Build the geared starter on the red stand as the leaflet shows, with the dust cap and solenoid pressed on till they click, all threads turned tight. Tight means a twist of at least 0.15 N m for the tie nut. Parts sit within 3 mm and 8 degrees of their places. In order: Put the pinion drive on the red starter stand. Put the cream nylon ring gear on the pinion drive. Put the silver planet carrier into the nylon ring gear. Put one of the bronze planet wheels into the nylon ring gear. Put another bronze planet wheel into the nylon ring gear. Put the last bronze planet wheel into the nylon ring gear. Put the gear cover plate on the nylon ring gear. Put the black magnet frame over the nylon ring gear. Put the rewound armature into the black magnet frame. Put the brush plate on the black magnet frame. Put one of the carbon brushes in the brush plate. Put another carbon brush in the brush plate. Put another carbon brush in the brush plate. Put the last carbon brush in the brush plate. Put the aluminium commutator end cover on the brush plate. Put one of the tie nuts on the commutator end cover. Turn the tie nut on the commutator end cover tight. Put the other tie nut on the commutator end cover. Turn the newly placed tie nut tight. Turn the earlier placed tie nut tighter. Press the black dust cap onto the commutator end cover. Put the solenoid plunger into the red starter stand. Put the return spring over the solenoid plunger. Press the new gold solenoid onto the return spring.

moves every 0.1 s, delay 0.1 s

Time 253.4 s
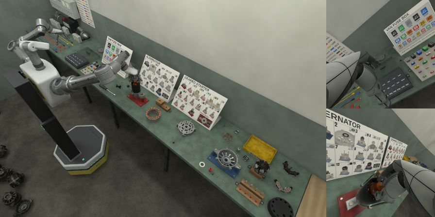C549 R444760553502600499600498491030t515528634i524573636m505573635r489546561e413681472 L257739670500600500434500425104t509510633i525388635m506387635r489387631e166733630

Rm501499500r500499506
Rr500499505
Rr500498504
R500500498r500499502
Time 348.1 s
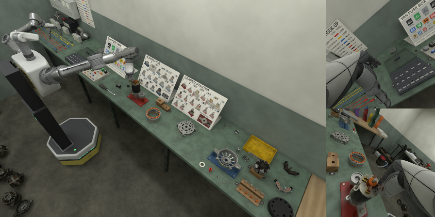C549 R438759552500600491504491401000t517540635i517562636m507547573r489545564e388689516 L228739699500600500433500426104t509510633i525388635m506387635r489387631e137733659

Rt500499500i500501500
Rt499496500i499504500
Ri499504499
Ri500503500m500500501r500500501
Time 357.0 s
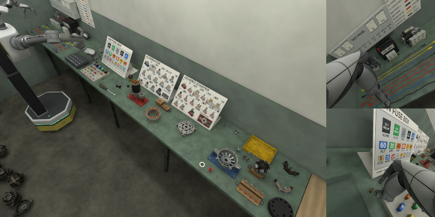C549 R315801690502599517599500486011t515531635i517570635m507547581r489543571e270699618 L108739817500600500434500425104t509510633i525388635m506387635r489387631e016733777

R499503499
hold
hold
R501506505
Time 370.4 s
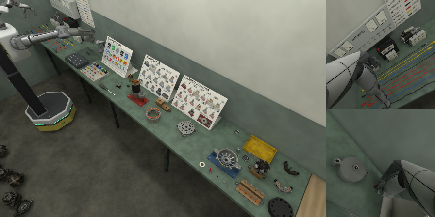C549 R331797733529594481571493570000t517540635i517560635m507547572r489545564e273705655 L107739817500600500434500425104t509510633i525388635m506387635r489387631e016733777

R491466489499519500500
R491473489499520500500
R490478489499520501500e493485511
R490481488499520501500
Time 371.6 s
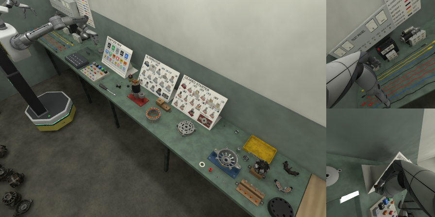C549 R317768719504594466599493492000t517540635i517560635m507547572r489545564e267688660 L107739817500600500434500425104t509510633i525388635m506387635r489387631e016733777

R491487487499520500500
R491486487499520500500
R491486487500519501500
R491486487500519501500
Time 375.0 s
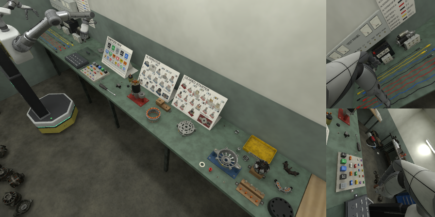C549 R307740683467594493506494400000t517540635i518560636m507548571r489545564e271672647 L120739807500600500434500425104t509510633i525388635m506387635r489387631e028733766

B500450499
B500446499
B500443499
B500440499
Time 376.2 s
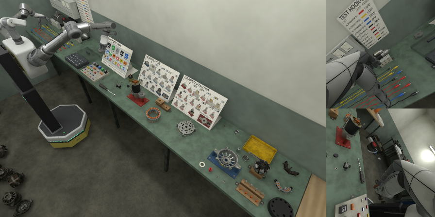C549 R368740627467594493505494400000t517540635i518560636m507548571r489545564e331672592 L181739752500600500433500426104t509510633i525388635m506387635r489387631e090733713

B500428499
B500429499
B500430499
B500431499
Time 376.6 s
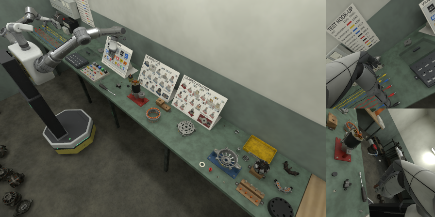C549 R392741605467594493505494400000t517540635i518560636m507548571r489545564e355672570 L205739731500600500433500426104t509510633i525388635m506387635r489387631e114733692

B500434499
B500437500
B500440500
B500443499
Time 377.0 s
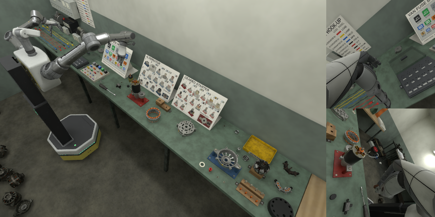C549 R414741585467594493505494400000t517540635i518560636m507548571r489545564e376672550 L228738711500600500433500426104t509510633i525388635m506387635r489387631e135733672

B500447499
B500451499
B500455499
B500460500
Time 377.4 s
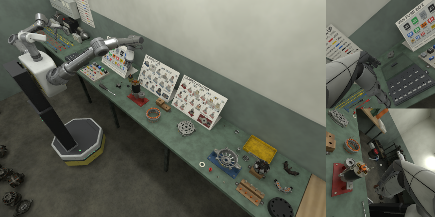C549 R431741568467594493504494400000t517540635i518560636m507548571r489545564e394672534 L246738695500600500432500426104t509510633i525388635m506387635r489387631e153733657

B500465500
B500471499
B500476500
B500481500
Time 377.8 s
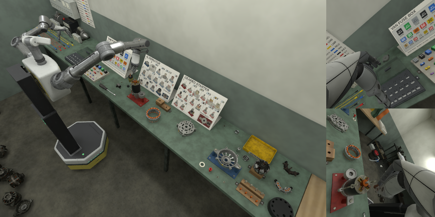C549 R443741557466594493504494400000t517540635i518560636m507548571r489545564e406672523 L258738684500600500432500426104t509510633i525388635m506387635r489387631e165733646

B500487500
B500493500
hold
hold
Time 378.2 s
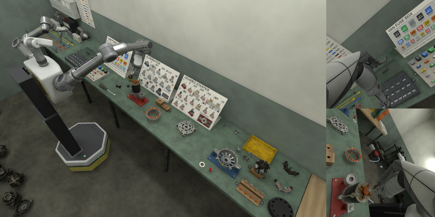C549 R448741553466594493504494400000t517540635i518560636m507548571r489545564e410672519 L262738680500600500432500426104t509510633i525388635m506387635r489387631e170733642

hold
hold
hold
R505512496e508513500
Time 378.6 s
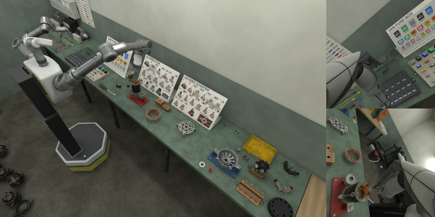C549 R447740554467594493504494400000t517540635i518560636m507548571r489545564e410672519 L261739681500600500432500426104t509510633i525388635m506387635r489387631e170733642

R509524495500500501500e514524498
R508529495t501506498i501493497e514524499
R504525497e509517501
R500514497
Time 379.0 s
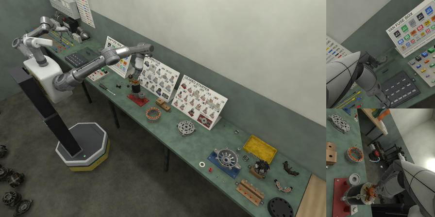C549 R450749553466594493504494400000t517540635i518560636m507548571r489545564e415679518 L262739680500600500432500426104t509510633i525388635m506387635r489387631e170733642

R499504498
hold
R499499499
R500500499500501500500
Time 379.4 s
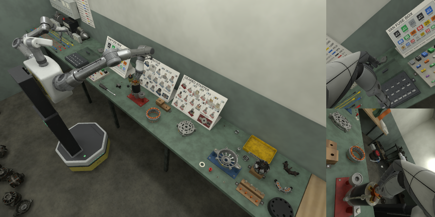C549 R450753552466594493504494400000t517540634i518560635m507548571r489545564e416681517 L261739680500600500432500426104t509510633i525388635m506387635r489387631e170733642

R500502499
R500504499500501500500
R500504499
R499504499
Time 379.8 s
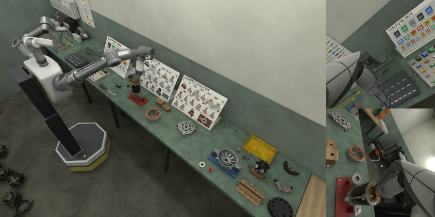C549 R450754552466594493503494400000t517540634i518560635m507548571r489545564e416682518 L262739680500600500432500426104t509510633i525388635m506387635r489387631e170733642

R498504499
R498504499
R499504498
R500504498
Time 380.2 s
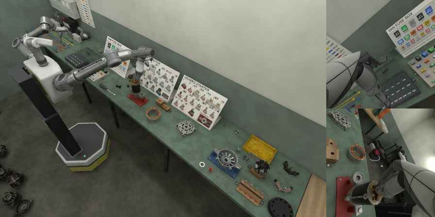C549 R450756553466594493503494400000t517540634i518560635m507548571r489545564e416683518 L262739680500600500432500426104t509510633i525388635m506387635r489387631e170733642

R500505499
R499505499
hold
hold
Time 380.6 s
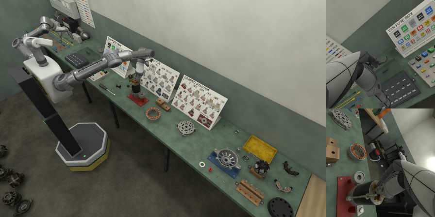C549 R450758553466594493503494400000t517540634i518560635m507548571r489545564e417684518 L262739680500600500432500426104t509510633i525388635m506387635r489387631e170733642

hold
Rt500503499i500497499
R500500499t500501500i500499500
Rt500499500i500501500
hold
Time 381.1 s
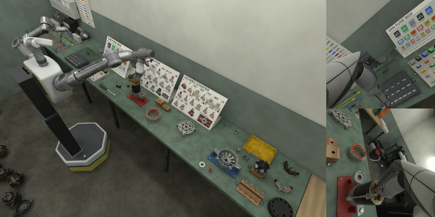C549 R450759553466594493503494400000t517539635i517560636m507548571r489545564e417684518 L262739680500600500432500426104t509510633i525388635m506387635r489387631e170733642

Rt500499500i500501500
Rt500498500i500501500
Rt500496500i500503500
hold
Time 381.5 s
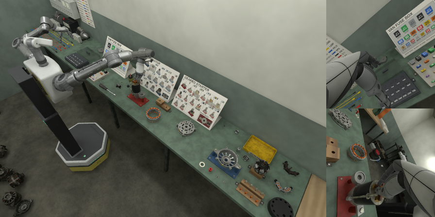C549 R450759552466594493503494400000t517538634i517562636m507548571r489545564e417684518 L262739680500600500432500426104t509510633i525388635m506387635r489387631e170733642

Rt499495500
hold
hold
Rt499495501
Rt499494501
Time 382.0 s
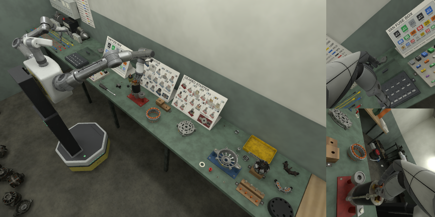C549 R450758552466594494503494400003t516537634i517564635m507548571r489545564e417684518 L262739680500600500432500426104t509510633i525388635m506387635r489387631e170733642

hold
Rt499494501
R499494500
R499484500t499493502
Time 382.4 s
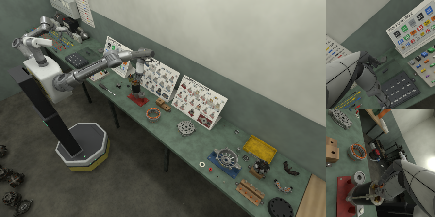C549 R450758552466594494503494400003t516537634i517564635m507548571r489545564e417684518 L262739680500600500432500426104t509510633i525388635m506387635r489387631e170733642

R500478499t500499501m500500501r500500501
R499477498t501503500m500498504r500499504
R499483498t501505499i499501500m500499505r500499505
R500492499m499500506r500499505
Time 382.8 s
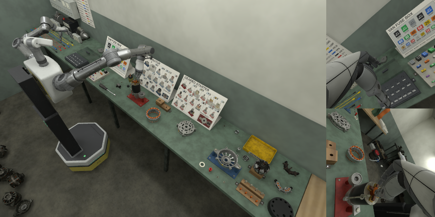C549 R450750553466594494503494400007t515532635i517564636m507547573r489544566e415680517 L262739681500600500432500426104t509510633i525388635m506387635r489387631e170733642

Rm499500505
Rm500500502r500500502
Rm500500502
Rt500499500i500503500
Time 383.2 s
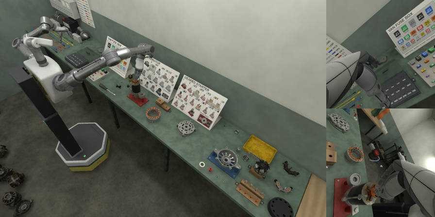C549 R450749553466594493503494400004t516536634i517565636m507547579r489543571e415680517 L262739681500600500432500426104t509510633i525388635m506387635r489387631e170733642

R499499498t498489502i500514503m499501511
Rt495473503i503529503m498515537
Rt494462500i506535500m498539550
Rt495467496i506532496m500561539
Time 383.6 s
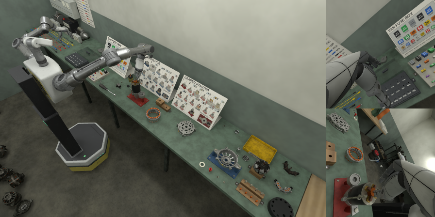C549 R450748552466594493503494400038t513516638i518588639m505553608r489543571e415680517 L262739680500600500432500426104t509510633i525388635m506387635r489387631e170733642

Ri506519497m502543518
Rm502527502
hold
Rm500506499
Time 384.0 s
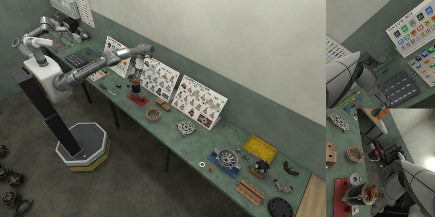C549 R450749552466594493503494400103t509491633i525611635m507609636r489543571e415680517 L262739680500600500432500426104t509510633i525388635m506387635r489387631e170733642

R499499501501498499500t501505501i500498500m500495500
R497498505501495499500t501507501i500496500m500495500
R495498509500492499500i500498500m500495500e494494512
R494497513500488498500e493492514
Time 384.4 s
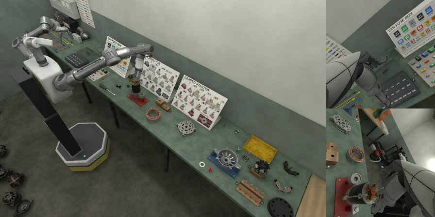C549 R450748554467594493506495400095t509495634i525606637m507607635r489543571e415679517 L262739680500600500432500426104t509510633i525388635m506387635r489387631e170733642

R494496517501485497500i501504498
R492496519501482497500i501504498
R492496520501481497500t500502500i500507498m500498500
R492495520502481497500t500505500i500506498m500497500r500500497
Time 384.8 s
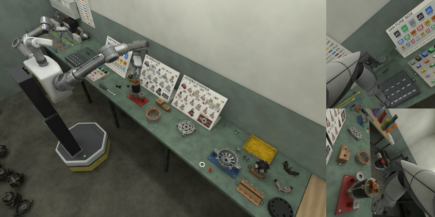C549 R447747561472595487528495404091t510497634i525603637m507606635r489543571e411675522 L262739681500600500432500426104t509510633i525388635m506387635r489387631e170733642

R492496520502482498500t500499500m501500500r500500501
R492496520502482498500i501502499m500501500r500500501
R492496520502481498500i501503498
R492496520503481498500
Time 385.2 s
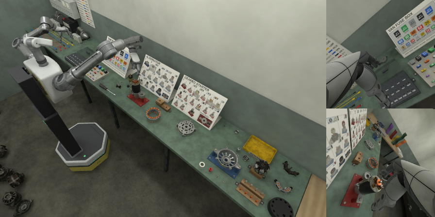C549 R444746570480596482554495416090t510498634i525604637m507605635r489543571e408671526 L262739680500600500432500426104t509510633i525388635m506387635r489387631e170733642

R492496519503481498500
R492496519503481498500e491491505
R492496519503481498500t500502500i500508498m500499500
R493495519503482498500t500505500i500506498m500497500r500500497e499499500
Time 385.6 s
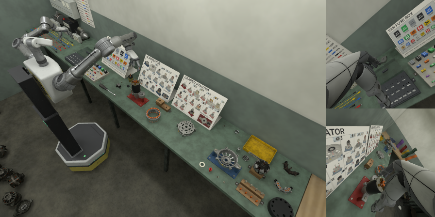C549 R441744580489597481576496436091t510497634i525603637m507605635r489543571e404667527 L262739680500600500432500426104t509510633i525388635m506387635r489387631e170733642

R493496519503482499500t500505501i500504499e503503498
R493497518503481499500t500498500i500503499m500502500r500500501
R493496519504481499500i500499499
R492495519504481500500i500497500
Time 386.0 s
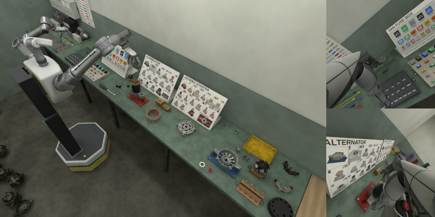C549 R438743589496598482592496460090t510501635i526610636m507603635r489543569e404666527 L262739681500600500432500426104t509510633i525388635m506387635r489387631e170733642

R492496519503481500500i500499499
R493496519504482500500i500503498
R493496519504482500500
R493496519504481500500
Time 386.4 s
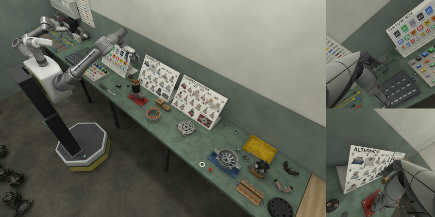C549 R435741599501599486599497488091t510498634i525603637m507605635r489544571e403665526 L261739681500600500432500426104t509510633i525388635m506387635r489387631e170733642

R493496518503481501500t500501500i501508498m500499500
R493496518503481501500t500505500i501506498m500497500r500500498
R494496519504481501500t500505501r500500497
R493496519504481502500t500504500i500499500r500500497
